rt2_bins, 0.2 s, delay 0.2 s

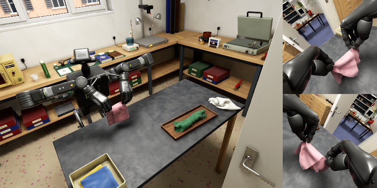R 481 -43 193, 6 21 -98, 95 28 12, 0, tips 19 40 124, 23 56 127, 4 52 125, -13 47 122, -27 49 110. L 482 66 192, 6 -21 -98, -95 29 -12, 0, tips 12 -43 124, 21 -52 126, 2 -53 127, -12 -47 122, -28 -49 109. Base. Camera 1303 -333 823, -70 47 -54, 59 80 -8

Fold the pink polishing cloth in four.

0 127 127 126 128 128 128 255 128 128 128 128 128 128 128 128 128 128 128 128 128 128 128 127 127 126 128 128 128 255 128 128 128 128 128 128 128 128 128 128 128 128 128 128 128 128 128 128
